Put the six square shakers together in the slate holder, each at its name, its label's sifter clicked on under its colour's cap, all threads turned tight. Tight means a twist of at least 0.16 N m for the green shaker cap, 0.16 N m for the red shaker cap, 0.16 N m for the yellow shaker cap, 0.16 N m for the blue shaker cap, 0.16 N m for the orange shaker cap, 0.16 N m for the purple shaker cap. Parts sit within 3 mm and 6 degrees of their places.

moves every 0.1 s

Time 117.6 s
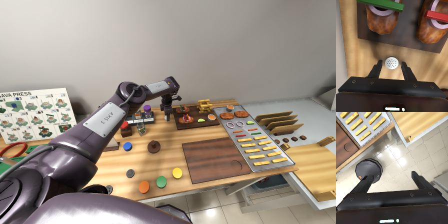C544 R646586258500600500594500466110e609501193 L498648390500600500524500403054e467555325 E520544

L498505498
L498501497
hold
hold
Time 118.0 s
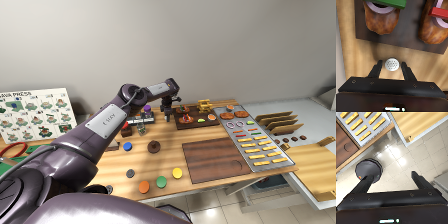C544 R646586258500600500594500466110e609501193 L498650390500600500524500403054e468556325 E520544

L498499498500501500466
hold
L499499497
hold
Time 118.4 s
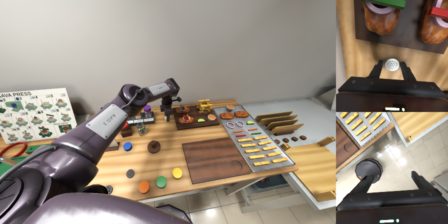C544 R646586258500600500594500466110e609501193 L498650390500600500523500403044e468556324 E520544

hold
hold
L498497497
L498486497
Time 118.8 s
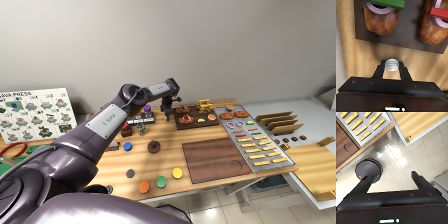C544 R646586258500600500594500466110e609501193 L498649390500600500523500403038e468556325 E520544

L497471498
L493456498
L488447496
L477446495500501500500
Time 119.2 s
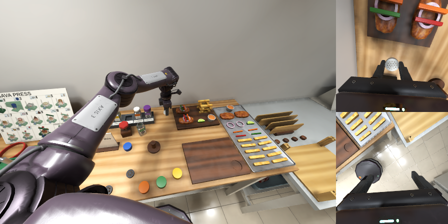C544 R646586258500600500594500466110e609501193 L496632390500600500523500403038e460544326 E520544

L465452494
L453465494500501500500e459471496
L444477494500502500500e457476493
L440489493499502500500e456487491
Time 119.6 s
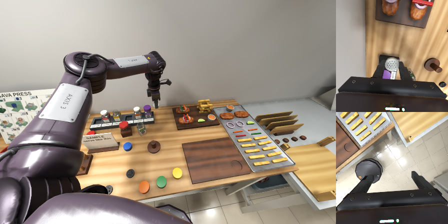C544 R646586258500600500594500466110e609501193 L478616388500600501521501402038e440531324 E520544

L439497493499502500500e458496490
L438502494500502500500e460500489
L438503494e463501487
L439503493500501500500
